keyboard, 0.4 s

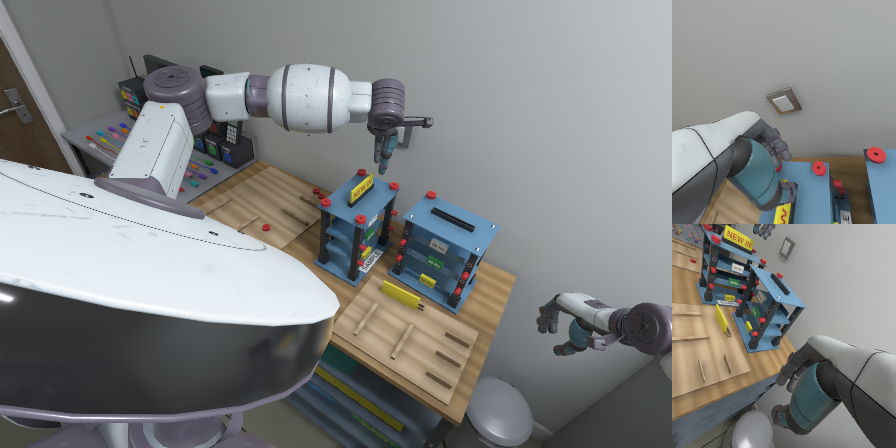R 523 694 415, 0 100 1, -3 -1 100, 31, tips 22 32 153, 33 84 154, 9 83 154. L 159 545 866, 2 100 1, -6 1 -100, 34, tips 21 -31 153, 34 -85 155, 9 -85 155. Base. Camera 890, 3 67 74, 100 -5 0

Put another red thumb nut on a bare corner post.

R> x1 L> a92 f16 w15 q14 x1
